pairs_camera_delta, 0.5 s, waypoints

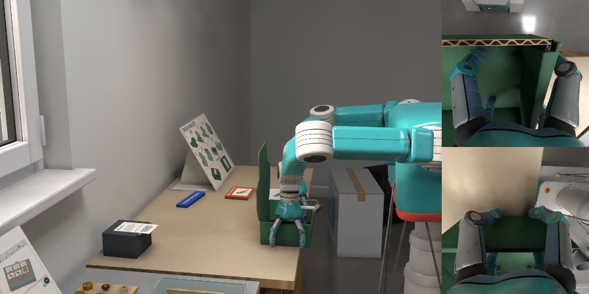R 256 233 1899, 2 98 21, 56 16 -81, 62, tips 0 -37 123, 37 0 123, 0 39 123, -38 0 123. L 211 288 1704, 0 99 17, 55 14 -82, 114, tips 0 64 123, 64 0 123, 0 -64 123, -64 0 123. Base. Camera 1410, -1 -98 -21

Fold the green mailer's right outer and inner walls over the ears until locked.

R: position x=+1 y=+0 z=+8 rotation rx=+0.1 ry=+0.0 rz=-0.1 grip=-9 thumb thumb_x=+0 thumb_y=+9 thumb_z=+0 index index_x=-8 index_y=+0 index_z=+0 middle middle_x=+0 middle_y=+0 middle_z=+1 ring ring_x=-1 ring_y=+0 ring_z=+1 | L: position x=+0 y=+5 z=+0 rotation rx=-1.1 ry=+0.0 rz=-0.3 grip=-2 thumb thumb_x=+0 thumb_y=-1 thumb_z=+0 index index_x=-1 index_y=+0 index_z=+0 middle middle_x=+0 middle_y=+2 middle_z=+0 ring ring_x=+0 ring_y=+0 ring_z=+0 | base forward=+0 left=+0 turn_left=+0.0
